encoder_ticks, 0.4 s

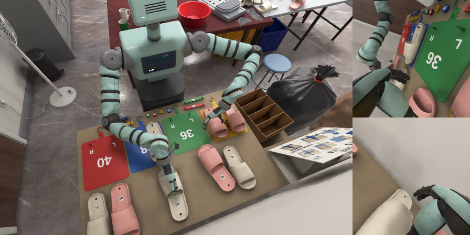R joints 62 29 -40 80 43 -83 73, 671 -114 893, 20 0 -98, 98 0 20, 81, tips 12 -19 99, 18 97 100, 3 98 101. L joints 57 77 -52 119 102 -49 -33, 479 185 925, 42 -1 -91, -1 100 -1, 81, tips 13 15 101, 18 -93 102, 4 -94 103. Torso joints 222. Base. Camera 804 -139 1715, -48 16 -86, 32 95 0
2748,2381,1592,2961,2535,1108,2882,81,12,-19,99,18,97,100,3,98,101,2691,2920,1458,3407,3206,1487,1675,81,13,15,101,18,-93,102,4,-94,103,222,0,0,2048

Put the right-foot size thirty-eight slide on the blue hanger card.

2718,2366,1569,2920,2468,1191,2874,81,12,-19,99,18,97,100,3,98,101,2691,2921,1458,3407,3206,1487,1675,81,13,15,101,18,-94,102,4,-95,102,222,0,0,2048
